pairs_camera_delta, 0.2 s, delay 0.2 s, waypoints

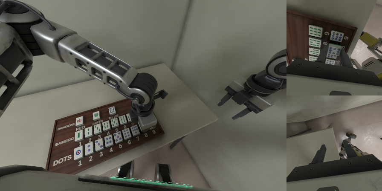R 345 58 386, 0 64 77, 38 71 -60, 56. L -1 117 394, 0 64 77, 38 71 -59, 39. Base. Head 5 50. Camera 440, 0 -64 -77

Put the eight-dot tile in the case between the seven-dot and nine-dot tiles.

R: position x=+0 y=+0 z=+0 rotation rx=+0.0 ry=+0.1 rz=-0.1 | L: position x=+1 y=+14 z=+16 rotation rx=+0.0 ry=+0.1 rz=+0.0 grip=-9 | head pan=+0.0 tilt=-0.1
